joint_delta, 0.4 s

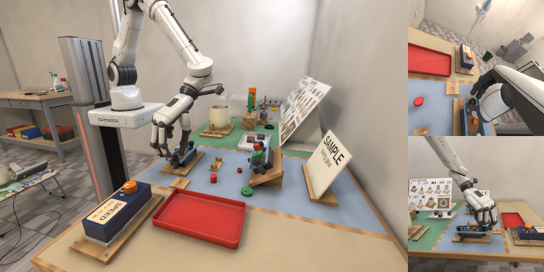R joints 20 30 108 -62 71 112, 489 -297 74, 0 0 -100, -56 -83 0, 28, tips 22 42 177, 33 91 178, 9 91 178, -14 57 94, -30 56 84. Torso joints 559. Base. Camera 774 -805 340, -31 89 -34, 95 32 -3

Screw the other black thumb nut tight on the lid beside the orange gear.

R543395689295148478499t500502500i500499500m500499500r500500500l501500500 B500500500
